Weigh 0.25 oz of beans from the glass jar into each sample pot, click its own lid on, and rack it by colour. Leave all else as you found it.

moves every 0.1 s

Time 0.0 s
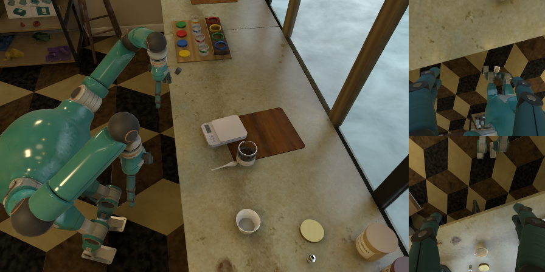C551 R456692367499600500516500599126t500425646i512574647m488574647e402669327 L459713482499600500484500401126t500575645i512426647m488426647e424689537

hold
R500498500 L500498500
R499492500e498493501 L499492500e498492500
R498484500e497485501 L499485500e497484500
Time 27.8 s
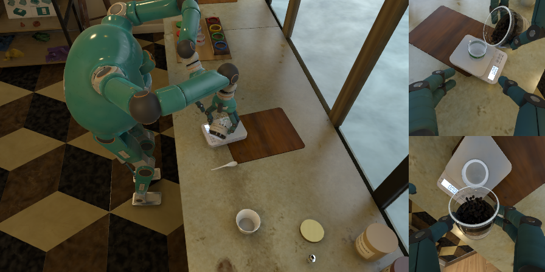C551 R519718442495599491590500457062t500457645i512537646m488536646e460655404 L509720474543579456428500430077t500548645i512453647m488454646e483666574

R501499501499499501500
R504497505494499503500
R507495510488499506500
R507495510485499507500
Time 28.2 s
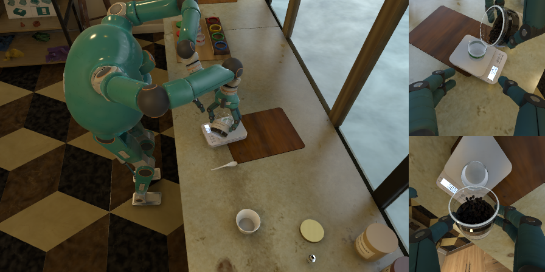C551 R521717444490597479591501458062t500457645i512537646m488536646e465653409 L509720474543579457428500430077t500548645i512453647m488454646e483666574

R505497507485499508500
R503498505485500507500
R502498504486500507500
R501498503491500504500
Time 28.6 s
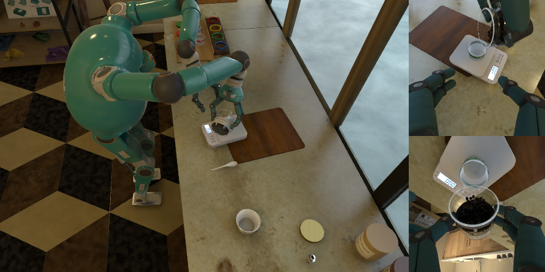C551 R522716446480589459591501459062t500457645i512537646m488536646e475652421 L509720474543579457428500430077t500548645i512453647m488454646e483666574

R501499502494500503500
R503498506485500508500e519494535
R504497510478500512500e526489557
R502498504495500502500e503488518
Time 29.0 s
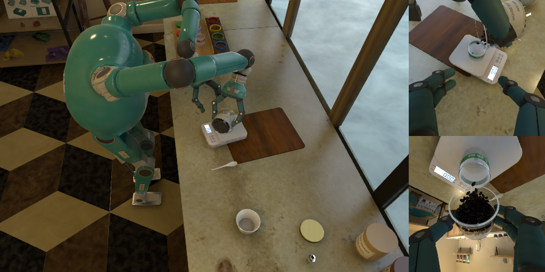C551 R523715449472576442591502459062t500457645i512537646m488536646e483649435 L509720475543579457428500430077t500548645i512453647m488454646e483666574

R496501494517500490500e475490466
R494503489519500490500
hold
R501500502
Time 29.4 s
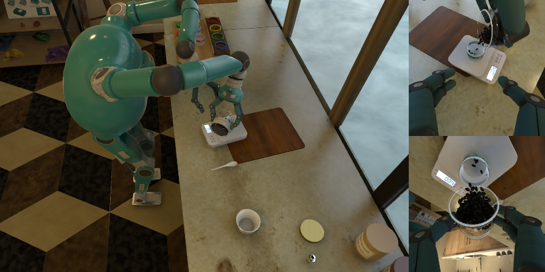C551 R522716446480589458591501459062t500457645i512537646m488536646e475647425 L509720474543579457428501430077t500548645i512453647m488454646e483666574

hold
R500499501
hold
R498500498
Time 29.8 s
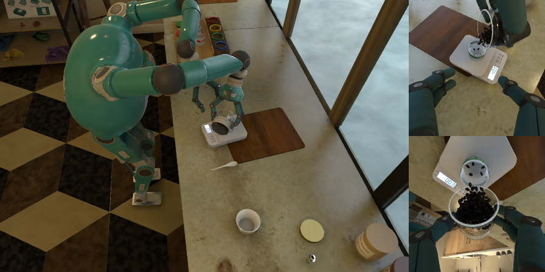C551 R522716446480589458591501459062t500457645i512537646m488536646e475647425 L509720474543579457428500430077t500548645i512453647m488454646e483666574

R499500498
hold
R499499499
hold
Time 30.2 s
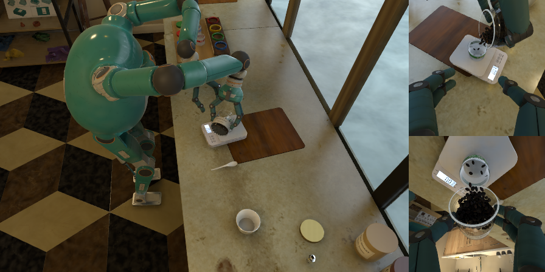C551 R521716446480589458591501459062t500457645i512537646m488536646e475647424 L509720475543579456428500430077t500548645i512453647m488454646e483666574

hold
R504498506485500508500
R506497510475500513500
R502501505494500503500
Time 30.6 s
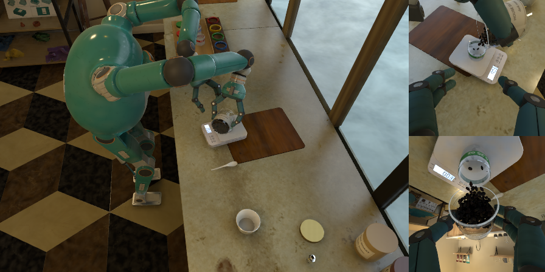C551 R523716448472576441591502459062t500457645i512537646m488536646e482648435 L509720475543579457428500430077t500548645i512453647m488454646e483666574

R496503494515500492500
R497499495504500498500
R502497505484500508500
R503500506496500502500e505498511
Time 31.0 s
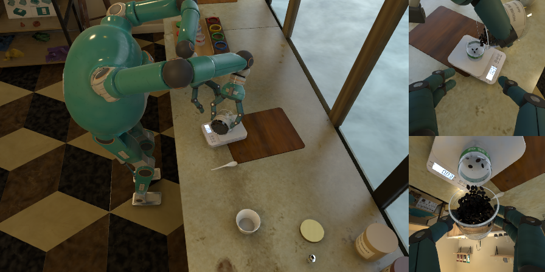C551 R522716448472576441591502458062t500457645i512537646m488536646e482649435 L509720474543579457428500430077t500548645i512453647m488454646e483666574

R499502497518500491500
R494501489519500490500
hold
R500500501
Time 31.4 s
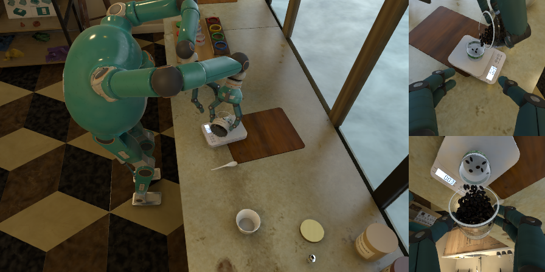C551 R521717445480589458591501458062t500457645i512537646m488536646e475647424 L508720474543579457428501430077t500548645i512453647m488454646e483666574

R502499504500500500500
hold
hold
hold
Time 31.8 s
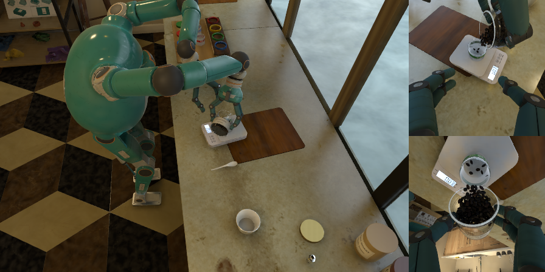C551 R521717445480589458591501458062t500457645i512537646m488536646e475647424 L509720474543579457428500430077t500548645i512453647m488454646e483666574

hold
R501500501
hold
R501499502496500502500
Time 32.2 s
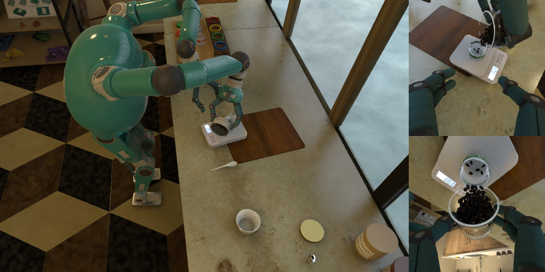C551 R521717445480588458591501458062t500457645i512537646m488536646e475647424 L509720474543579457428500430077t500548645i512453647m488454646e483666574

R504496507481500510500
R506495511474500513500
R502499504496500502500
R496502493516500492500
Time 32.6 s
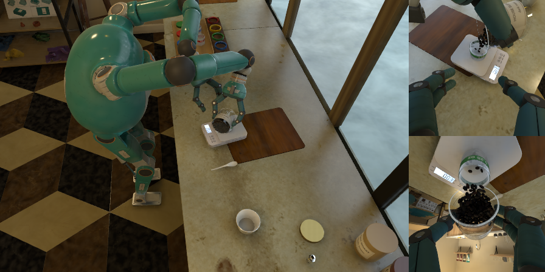C551 R523716448473580446591502458062t500457645i512537646m488536646e482649435 L510720476543579456428500430077t500548645i512453647m488454646e483666574

R497499496502500499500e497497498
R503497506484500508500e519502537
R503500505498500501500
R497503495520500490500
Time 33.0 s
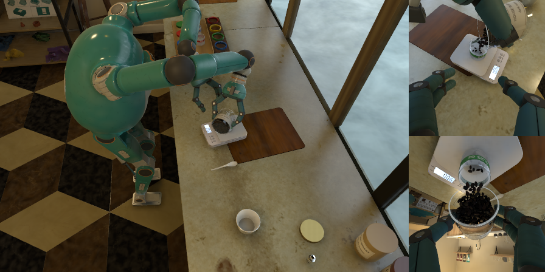C551 R523716448474580446591502458062t500457645i512537646m488536646e482648436 L510721476542579456429500430077t500548645i512453647m488454646e483667574

R493500489520500489500
hold
hold
hold
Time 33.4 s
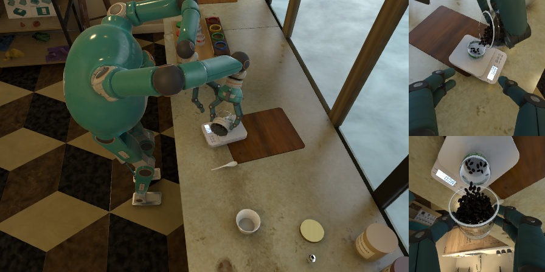C551 R521717446479588457591501458062t500457645i512537646m488536646e476648425 L509720475543579456428500430077t500548645i512453647m488454646e483666574

hold
hold
hold
hold
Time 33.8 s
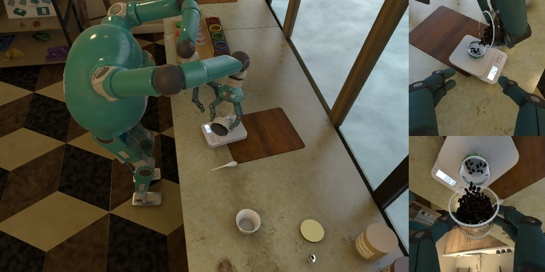C551 R521716445479588457591501458062t500457645i512537646m488536646e476647425 L509720474543579457428500430077t500548645i512453647m488454646e483666574

hold
hold
R504497506484500509500
R506495511472500514500
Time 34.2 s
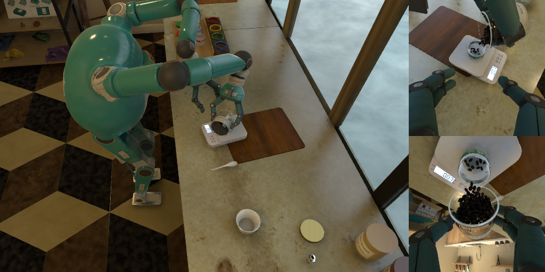C551 R522716447473578444591502458062t500457645i512537646m488536646e479648430 L509720474543579457428501430077t500548645i512453647m488454646e483666574

R503499507492500504500
R497502495516500492500e480494468
R497499494505500497500e494495493
R502496504484500508500
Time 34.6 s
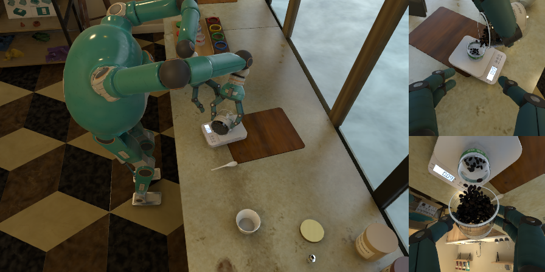C551 R522715446473578444591501458062t500457645i512537646m488536646e480647432 L508720473543579457428501430077t500548645i512453647m488454646e483666574

R503501506495500503500
R498503497519500490500
R493501489520500489500
hold
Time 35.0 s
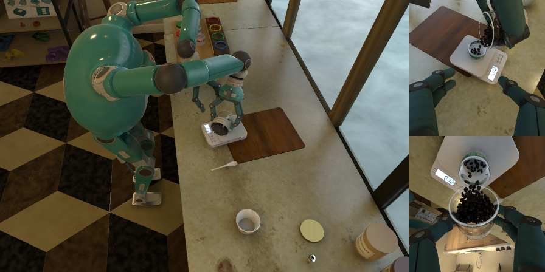C551 R521716445479587455591501458062t500457645i512537646m488536646e477647426 L508720474543579457428501430077t500548645i512453647m488454646e483666574

hold
R503500504500500500500
hold
hold
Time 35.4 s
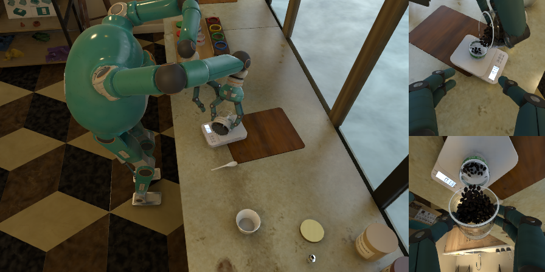C551 R522717446479587455591501459062t500457645i512537646m488536646e476648426 L509720475543579456428500430077t500548645i512453647m488454646e483666574

hold
hold
hold
hold
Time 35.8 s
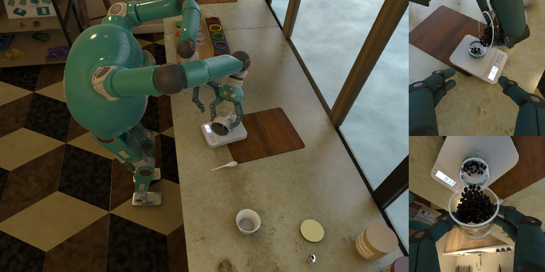C551 R522717446479587456591501458062t500457645i512537646m488536646e476648426 L509720475543579456428500430077t500548645i512453647m488454646e483666574

R503497506483500509500
R506494511472500515500
R503499507493500504500
R496503494519500490500e476493461
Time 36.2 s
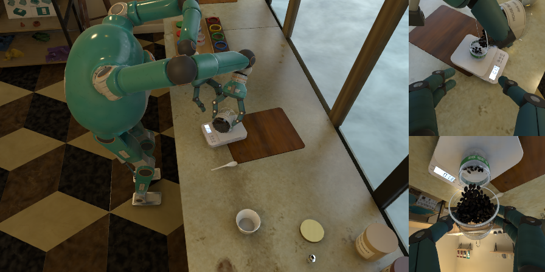C551 R523716448472578444591502458062t500457645i512537646m488536646e483649437 L510720476543579456428500430077t500548645i512453647m488454646e483666574

R493502488520500489500e473492459
hold
R501500502
R502499504500500500500
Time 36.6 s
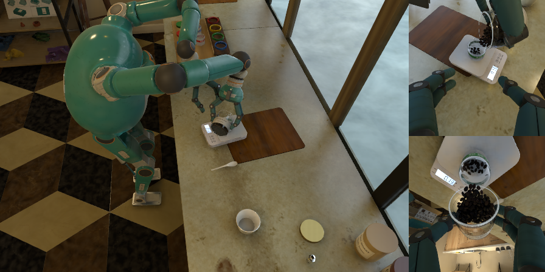C551 R522717446478586454591501458062t500457645i512537646m488536646e477647427 L509720475543579456428500430077t500548645i512453647m488454646e483666574

hold
hold
hold
hold
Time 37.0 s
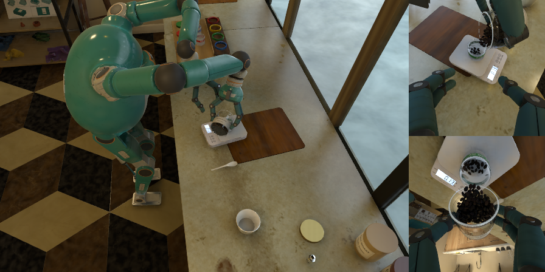C551 R521716446478586455591501458062t500457645i512537646m488536646e477647426 L509720474543579457428500430077t500548645i512453647m488454646e483666574

hold
R504497506484500508500
R506494510473500514500
R503499506493500504500
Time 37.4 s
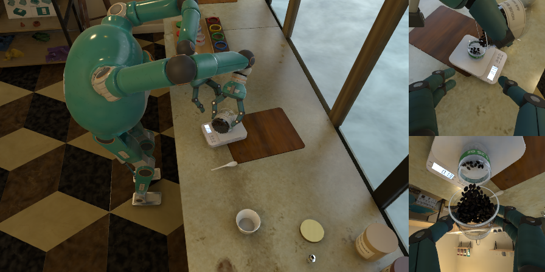C551 R523715449470572437591502458062t500457645i512537646m488536646e484649438 L509720475543579457428500430077t500548645i512453647m488454646e483666574

R497502495515500492500
R497499495504500497500
R502497504484500508500e517503535
R503500506496500503500
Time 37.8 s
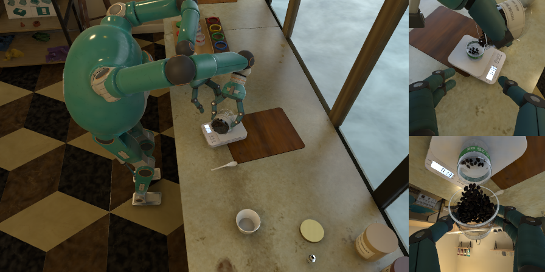C551 R522715448470572437591502458062t500457645i512537646m488536646e484649439 L509720474543579457428500430077t500548645i512453647m488454646e483666574

R498503497518500491500
R494502489520500490500
hold
R500500501501500499500
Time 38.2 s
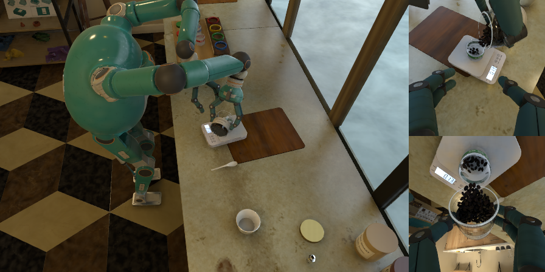C551 R521716445478586454591501458062t500457645i512537646m488536646e477648427 L508720474543579457428501430077t500548645i512453647m488454646e483666574

hold
hold
hold
hold
